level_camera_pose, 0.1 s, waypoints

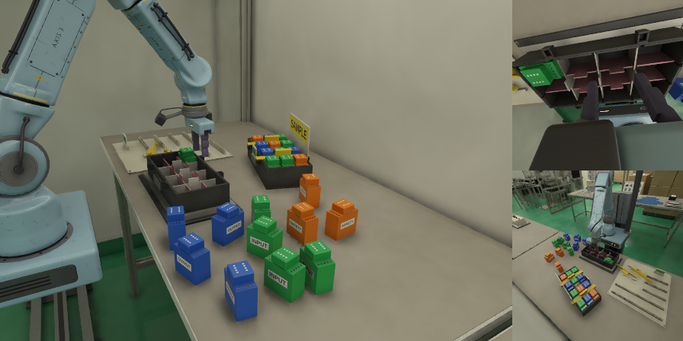R -161 315 949, 0 100 1, 53 0 -85, 48. Base. Camera 441, 0 38 93, 100 -1 0
R460579487500600501553500415048 B500500500

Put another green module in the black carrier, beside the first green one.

R469579469501600500556499417048
